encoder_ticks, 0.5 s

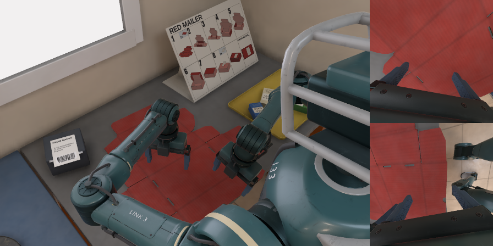R joints 75 22 -88 132 -114 99 9, 299 -33 60, 21 2 -98, -96 -16 -21, 100. L joints 80 23 -86 91 80 -91 16, 473 67 48, 1 1 -100, -78 -63 -1, 108. Torso joints 291. Base. Camera -74 416 836, 57 -44 -69, -61 -79 -1
2907,2297,1047,3553,747,3177,2147,100,2957,2314,1073,3085,2959,1014,2235,108,291,0,0,2048

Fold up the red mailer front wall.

2920,2276,1010,3542,732,3167,2279,100,2955,2315,1073,3085,2958,1015,2235,108,292,0,0,2048
